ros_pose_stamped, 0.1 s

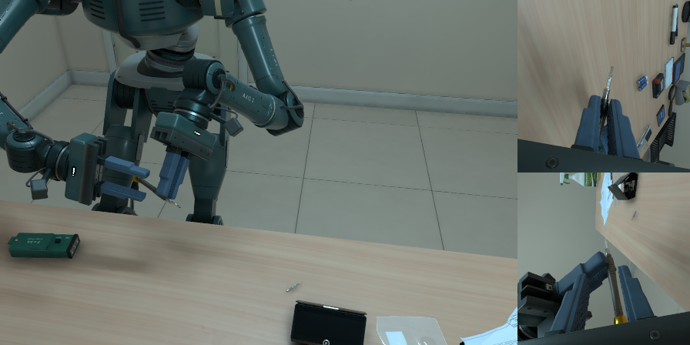R 532 163 139, 6 98 -18, 28 -19 -94, 32. L 532 212 132, 70 -18 -69, 59 -40 70, 9. Camera 1139 472 631, -80 -14 -58, -17 99 0
right_pose: {position: {x: 0.5323, y: 0.1632, z: 0.1391}, orientation: {x: -0.764, y: -0.090, z: -0.111, w: 0.629}}
right_gripper: {position: 0.0325}
left_pose: {position: {x: 0.5322, y: 0.2118, z: 0.1324}, orientation: {x: 0.790, y: 0.471, z: 0.279, w: 0.277}}
left_gripper: {position: 0.0095}

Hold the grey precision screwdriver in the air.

right_pose: {position: {x: 0.5299, y: 0.1649, z: 0.1361}, orientation: {x: -0.764, y: -0.092, z: -0.111, w: 0.629}}
left_pose: {position: {x: 0.5324, y: 0.2115, z: 0.1325}, orientation: {x: 0.790, y: 0.471, z: 0.279, w: 0.277}}
left_gripper: {position: 0.0000}
